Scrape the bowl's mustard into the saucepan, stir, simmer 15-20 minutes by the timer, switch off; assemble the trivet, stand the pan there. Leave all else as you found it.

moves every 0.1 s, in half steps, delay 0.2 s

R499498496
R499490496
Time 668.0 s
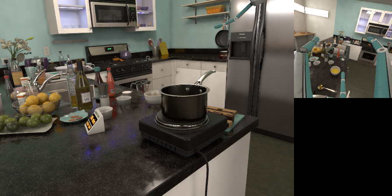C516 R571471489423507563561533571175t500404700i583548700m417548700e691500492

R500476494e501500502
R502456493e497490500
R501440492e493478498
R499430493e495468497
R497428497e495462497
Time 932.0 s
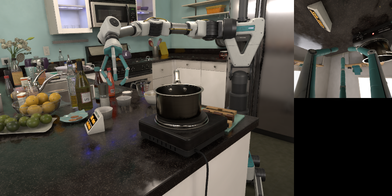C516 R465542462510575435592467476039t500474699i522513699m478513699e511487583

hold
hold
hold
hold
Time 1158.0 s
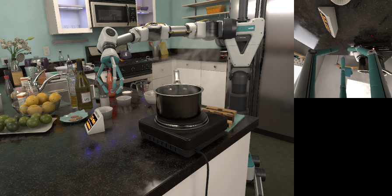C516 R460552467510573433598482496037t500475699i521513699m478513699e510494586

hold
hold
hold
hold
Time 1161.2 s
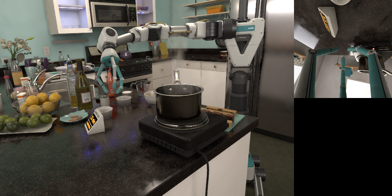C516 R460552467510573433598482496037t500475699i521513699m478513699e510494586

hold
hold
hold
hold
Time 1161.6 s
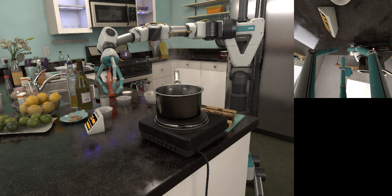C516 R460552467510573433598482496037t500475699i521513699m478513699e510494586

hold
hold
hold
hold
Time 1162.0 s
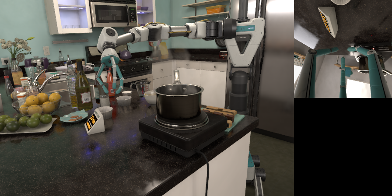C516 R460552467510573433598482496037t500475699i521513699m478513699e510494586

hold
hold
hold
hold
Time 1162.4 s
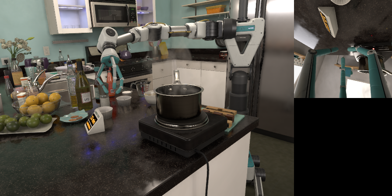C516 R460552467510573433598482496037t500475699i521513699m478513699e510494586

hold
hold
hold
hold
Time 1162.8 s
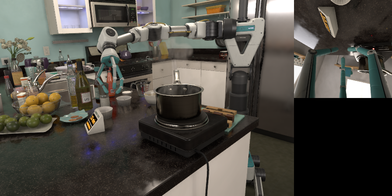C516 R460552467510573433598482496037t500475699i521513699m478513699e510494586

hold
hold
hold
hold
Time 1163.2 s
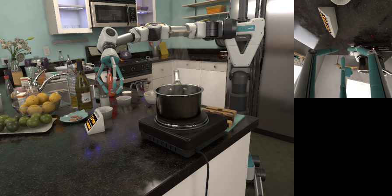C516 R460552467510573433598482496037t500475699i521513699m478513699e510494586

hold
hold
hold
hold
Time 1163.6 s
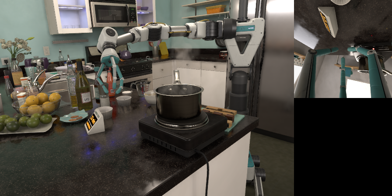C516 R460552467510573433598482496037t500475699i521513699m478513699e510494586

hold
hold
hold
hold
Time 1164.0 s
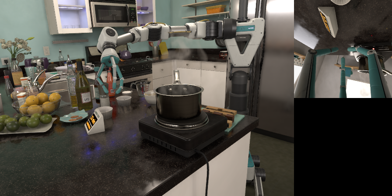C516 R460552467510573433598482496037t500475699i521513699m478513699e510494586

hold
hold
hold
hold
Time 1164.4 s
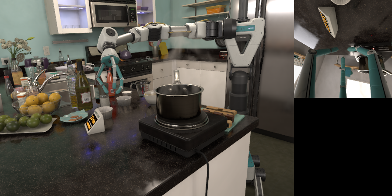C516 R460552467510573433598482496037t500475699i521513699m478513699e510494586

hold
hold
hold
hold
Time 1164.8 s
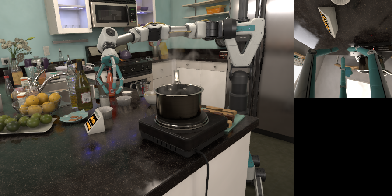C516 R460552467510573433598482496037t500475699i521513699m478513699e510494586

hold
hold
hold
hold
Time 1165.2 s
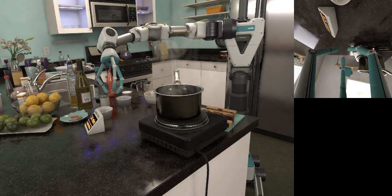C516 R460552467510573433598482496037t500475699i521513699m478513699e510494586

hold
hold
hold
hold
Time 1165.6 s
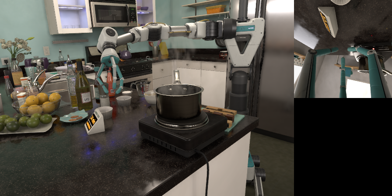C516 R460552467510573433598482496037t500475699i521513699m478513699e510494586

hold
hold
hold
hold
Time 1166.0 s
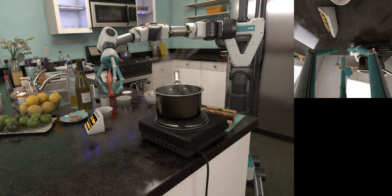C516 R460552467510573433598482496037t500475699i521513699m478513699e510494586

hold
hold
hold
hold
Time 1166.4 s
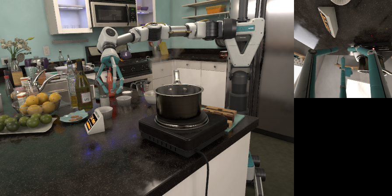C516 R460552467510573433598482496037t500475699i521513699m478513699e510494586

hold
hold
hold
hold
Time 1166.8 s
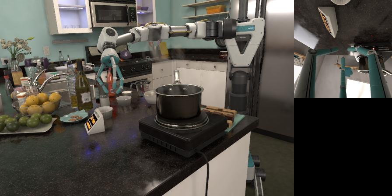C516 R460552467510573433598482496037t500475699i521513699m478513699e510494586

hold
hold
hold
hold
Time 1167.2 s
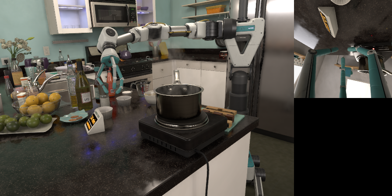C516 R460552467510573433598482496037t500475699i521513699m478513699e510494586

hold
hold
hold
hold
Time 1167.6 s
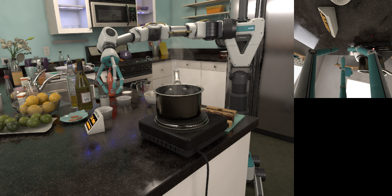C516 R460552467510573433598482496037t500475699i521513699m478513699e510494586

hold
hold
hold
hold
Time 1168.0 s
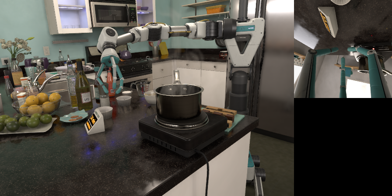C516 R460552467510573433598482496037t500475699i521513699m478513699e510494586

hold
hold
hold
hold
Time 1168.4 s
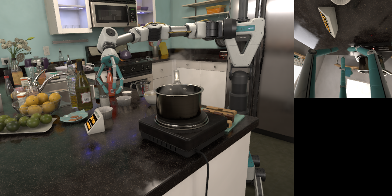C516 R460552467510573433598482496037t500475699i521513699m478513699e510494586

hold
hold
hold
hold
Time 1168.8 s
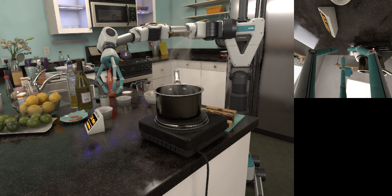C516 R460552467510573433598482496037t500475699i521513699m478513699e510494586

hold
hold
hold
hold
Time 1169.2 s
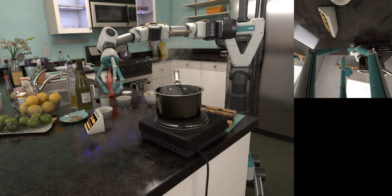C516 R460552467510573433598482496037t500475699i521513699m478513699e510494586

hold
hold
hold
hold
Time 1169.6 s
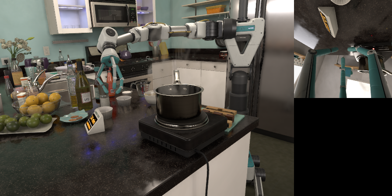C516 R460552467510573433598482496037t500475699i521513699m478513699e510494586

hold
hold
hold
hold
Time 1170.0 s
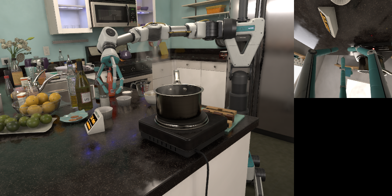C516 R460552467510573433598482496037t500475699i521513699m478513699e510494586

hold
hold
hold
hold
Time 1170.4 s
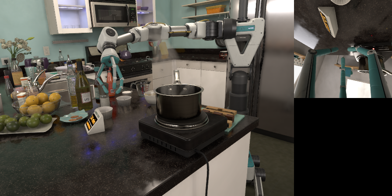C516 R460552467510573433598482496037t500475699i521513699m478513699e510494586

hold
hold
hold
hold
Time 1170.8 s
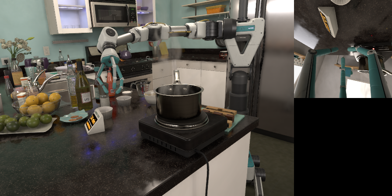C516 R460552467510573433598482496037t500475699i521513699m478513699e510494586

hold
hold
hold
hold
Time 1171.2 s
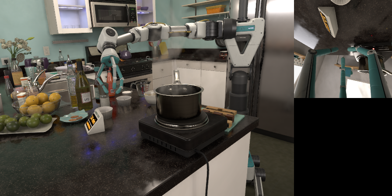C516 R460552467510573433598482496037t500475699i521513699m478513699e510494586

hold
hold
hold
hold
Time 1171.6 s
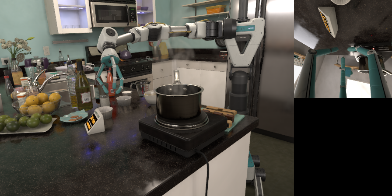C516 R460552467510573433598482496037t500475699i521513699m478513699e510494586

hold
hold
hold
hold
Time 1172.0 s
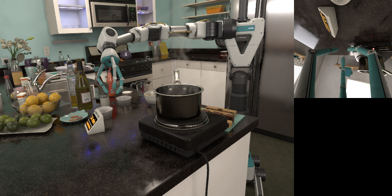C516 R460552467510573433598482496037t500475699i521513699m478513699e510494586

hold
hold
hold
hold
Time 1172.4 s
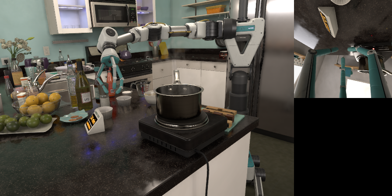C516 R460552467510573433598482496037t500475699i521513699m478513699e510494586

hold
hold
hold
hold
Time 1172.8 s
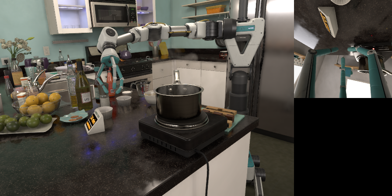C516 R460552467510573433598482496037t500475699i521513699m478513699e510494586

hold
hold
hold
hold
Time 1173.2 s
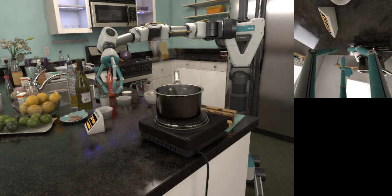C516 R460552467510573433598482496037t500475699i521513699m478513699e510494586

hold
hold
hold
hold
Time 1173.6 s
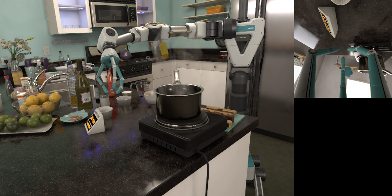C516 R460552467510573433598482496037t500475699i521513699m478513699e510494586

hold
hold
hold
hold
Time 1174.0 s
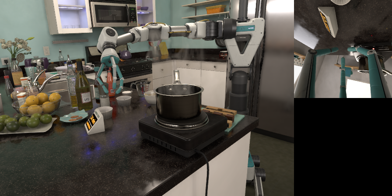C516 R460552467510573433598482496037t500475699i521513699m478513699e510494586

hold
hold
hold
hold
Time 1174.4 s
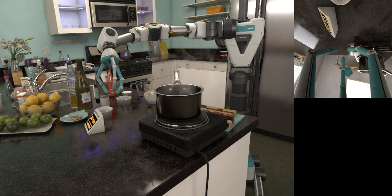C516 R460552467510573433598482496037t500475699i521513699m478513699e510494586

hold
hold
hold
hold
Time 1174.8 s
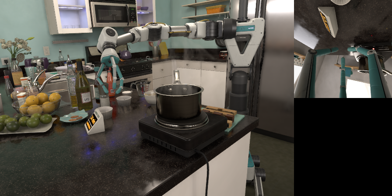C516 R460552467510573433598482496037t500475699i521513699m478513699e510494586

hold
hold
hold
hold
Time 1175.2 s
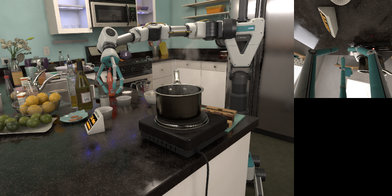C516 R460552467510573433598482496037t500475699i521513699m478513699e510494586

hold
hold
hold
hold
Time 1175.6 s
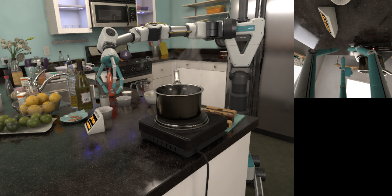C516 R460552467510573433598482496037t500475699i521513699m478513699e510494586

hold
hold
hold
hold
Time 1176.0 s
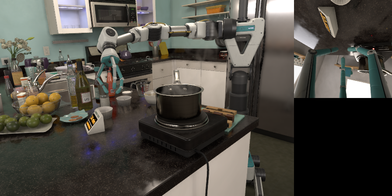C516 R460552467510573433598482496037t500475699i521513699m478513699e510494586

hold
hold
hold
hold
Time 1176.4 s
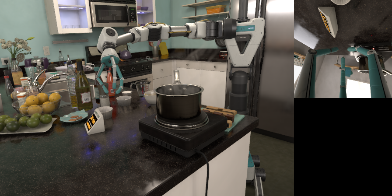C516 R460552467510573433598482496037t500475699i521513699m478513699e510494586

hold
hold
hold
hold
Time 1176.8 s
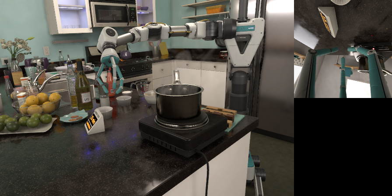C516 R460552467510573433598482496037t500475699i521513699m478513699e510494586

hold
hold
hold
hold
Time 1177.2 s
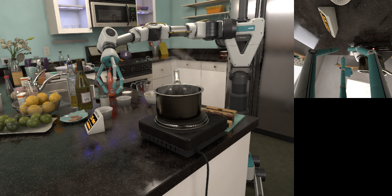C516 R460552467510573433598482496037t500475699i521513699m478513699e510494586

hold
hold
hold
hold
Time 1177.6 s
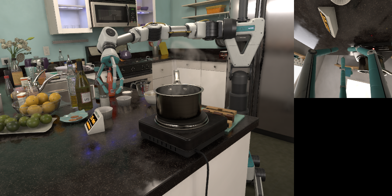C516 R460552467510573433598482496037t500475699i521513699m478513699e510494586

hold
hold
hold
hold
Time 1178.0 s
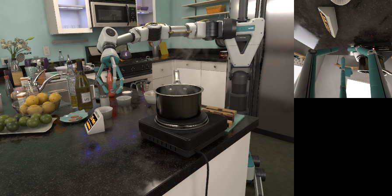C516 R460552467510573433598482496037t500475699i521513699m478513699e510494586

hold
hold
hold
hold
